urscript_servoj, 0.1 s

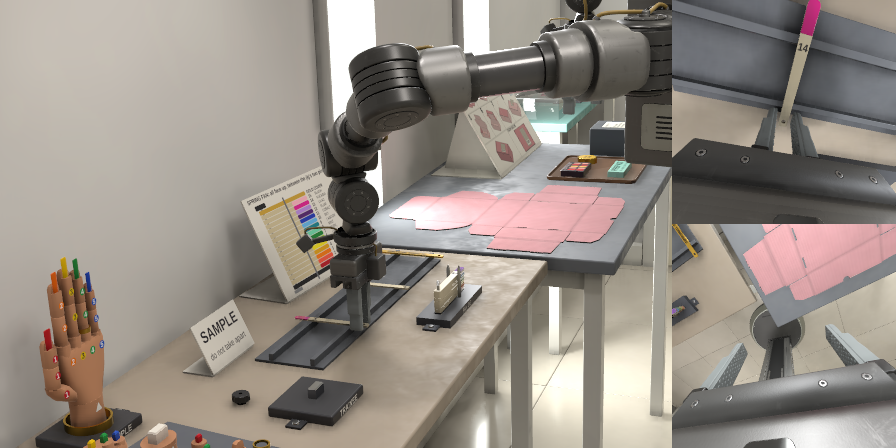R joints 139 17 -124 139 -46 20 -155, 356 -150 296, 0 0 -100, 0 -100 0, 110. L joints 91 55 -123 97 -58 -3 -36, 469 440 28, 0 0 -100, 23 -97 0, 20. Torso joints 765. Camera -532 1737 665, 60 -75 -28, -79 -61 -6
servoj([2.4310, 0.3049, -2.1572, 2.4181, -0.7945, 0.3573, -2.7039]) # right
rq_move(0) # right
servoj([1.5871, 0.9634, -2.1393, 1.6982, -1.0178, -0.0518, -0.6256]) # left
rq_move(208) # left
set_torso([0.765])

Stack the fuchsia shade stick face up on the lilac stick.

rq_move(254) # left
